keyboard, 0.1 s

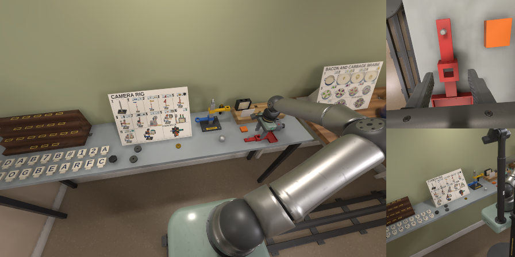R 393 664 525, 0 100 -1, -16 0 99, 50. Base. Camera 720, 0 76 64, 100 0 0

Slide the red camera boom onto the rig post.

> d1 f1 s1
